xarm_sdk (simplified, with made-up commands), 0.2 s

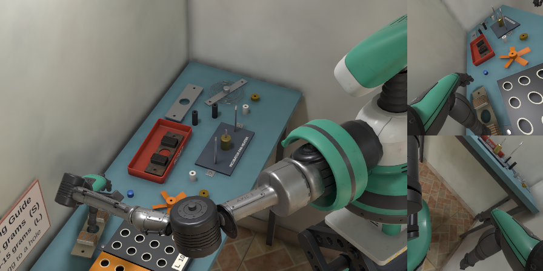R 262 -200 693, 0 0 -100, 70 71 0, 96, tips 15 -12 123, 21 106 124, 4 106 125, -12 107 122, -28 104 102. L 437 568 863, 2 -1 -100, -71 70 -3, 96, tips 15 18 120, 21 -111 121, 4 -112 122, -13 -112 119, -28 -109 99. Base. Camera -554 938 2123, 59 -41 -70, -57 -82 0
right.set_servo_cartesian([261.6, -199.7, 693.4, 180.0, 0.3, 135.2])
right.set_gripper_position(850)
right.move_thumb(15.0, -12.0, 123.1)
right.move_index(21.1, 105.7, 124.2)
right.move_middle(4.0, 106.3, 125.3)
right.move_ring(-12.5, 106.7, 121.6)
right.move_little(-28.1, 104.4, 102.2)
left.set_servo_cartesian([436.8, 568.3, 863.2, -178.4, 0.4, -134.8])
left.set_gripper_position(850)
left.move_thumb(14.9, 18.1, 119.9)
left.move_index(21.1, -111.4, 120.8)
left.move_middle(3.6, -111.7, 122.2)
left.move_ring(-12.6, -112.4, 118.7)
left.move_little(-28.3, -109.3, 98.9)
base.move(0.0, 0.0, 0.0)

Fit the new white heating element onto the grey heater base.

right.set_servo_cartesian([261.4, -199.9, 693.1, 180.0, 0.3, 135.2])
right.move_thumb(14.9, -12.0, 123.1)
right.move_middle(3.9, 106.3, 125.3)
right.move_ring(-12.6, 106.7, 121.6)
right.move_little(-28.2, 104.3, 102.2)
left.set_servo_cartesian([427.0, 591.4, 849.0, -178.4, 0.4, -134.0])
left.move_thumb(14.7, 18.1, 119.8)
left.move_index(21.2, -112.1, 120.6)
left.move_middle(3.7, -111.7, 122.1)
left.move_ring(-12.6, -112.5, 118.7)
left.move_little(-28.4, -109.5, 98.8)
base.move(0.1, -0.1, 0.0)
